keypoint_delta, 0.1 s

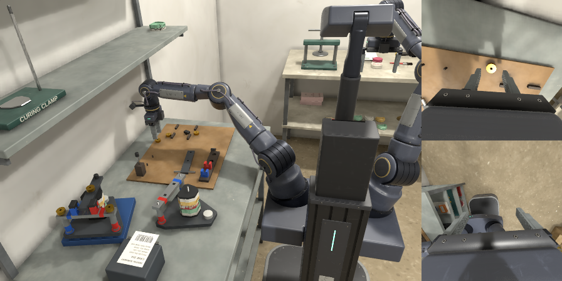R 633 488 1248, 0 100 0, 96 0 -27, 110. L -303 743 1289, 0 100 0, 16 0 99, 48. Base. Camera 799, -4 53 85, 100 7 0

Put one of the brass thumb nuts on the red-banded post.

R500500500500500500500500500 L500506499501500500501500500 B500500500
